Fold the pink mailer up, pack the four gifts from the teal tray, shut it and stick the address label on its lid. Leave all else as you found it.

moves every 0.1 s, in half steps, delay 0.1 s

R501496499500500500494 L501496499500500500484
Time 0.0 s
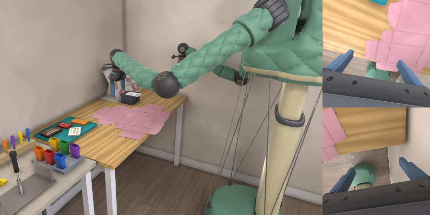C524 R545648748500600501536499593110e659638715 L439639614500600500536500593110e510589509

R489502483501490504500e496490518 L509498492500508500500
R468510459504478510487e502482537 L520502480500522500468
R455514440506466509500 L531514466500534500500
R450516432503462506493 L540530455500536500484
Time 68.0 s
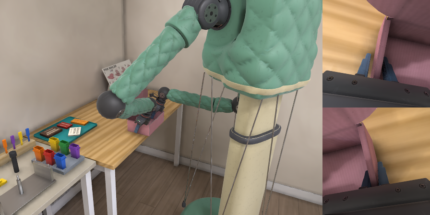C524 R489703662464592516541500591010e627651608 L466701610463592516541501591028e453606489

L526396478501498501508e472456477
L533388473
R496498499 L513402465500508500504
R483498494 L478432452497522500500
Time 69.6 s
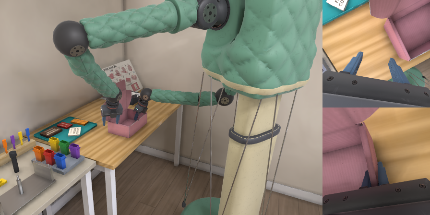C524 R461703654464592517542499591009e606644626 L429674577484594530592503539069e428538469

L400506489496534499504
R503498500 L397506495497534500500
R503496500 L397504498497532500504
R503492500 L394502500497532500500
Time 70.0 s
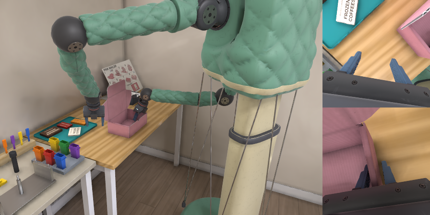C524 R460702654464592517542500591028e606644626 L410676575492595531598503518073e427534469

R501466499500500503506 L400504503496530499503
R501426499 L401504505497530500500
R503396500500500500506 L400500506497530500503
R503386500 L397500506497530500500
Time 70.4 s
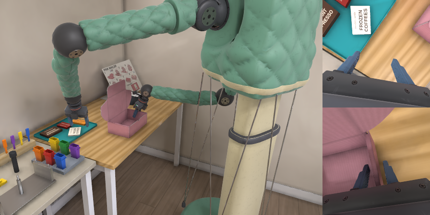C524 R460696654463591517542500591034e607645626 L388677576499596529600502496080e426540473

R510400502501492499500 L398502505497530500504
R518418504503478494500 L397502506497530500500
R525434509504466490500 L395504505496532501504
R527442510504462490500 L394502503496532501500
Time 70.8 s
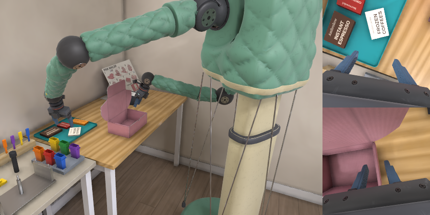C524 R462676654463592515536499593040e607644630 L366678577507596527597500475087e425551479

R525448509504462490497 L422502501497526500500
R524446510506462492500 L460498500
R523446509506462492500
R523446509504462490500
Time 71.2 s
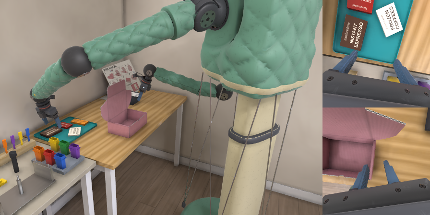C524 R467664656467594509506493600037e609642642 L349679578512596524591499458091e424562489

R520444512504464490500
R518444513504464490500
R517440514504462490497
R518440513504462490500
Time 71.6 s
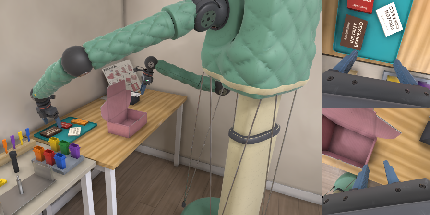C524 R470654658471596505483490598037e608637654 L349679577511596524591500458091e424562489

R518440513504464490500
R518438510506464492500
R518434510506462492500
R518436507504462490500
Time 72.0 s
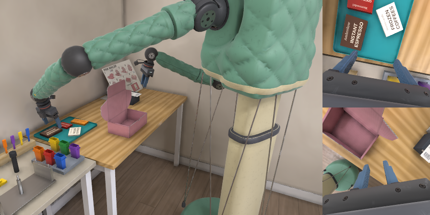C524 R474640661477597502454488588034e606631665 L349679578511596524591500459091e424562489

R517438509506464489500
R515438507506464489500e470446561
R514442506504464490497e472434575
R514442506504462490500e475424586
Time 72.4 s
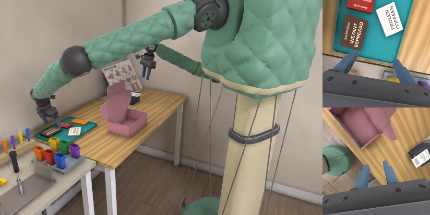C524 R477628663485599501432489572034e603622677 L349679577511596524591500459091e424561489

R514454506504464490500e478422580 Le497514520
R513458504504462490500e477418576
R511468503504462490500e478418569
R508480500504462490500e477420562
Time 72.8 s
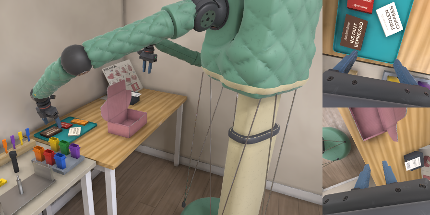C524 R479620664491600501414492551031e600607694 L349679577511596524591500458091e424561489

R506490500501472493500e478438544
R504496499500486497500
R504498499
hold
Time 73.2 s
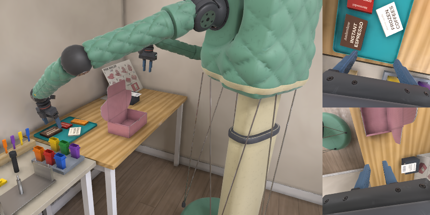C524 R479618664495600502407495536031e598595704 L349679577511596524591500458091e424561489

R503496500500500500500
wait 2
L501496499
L501494499
R504496499
hold
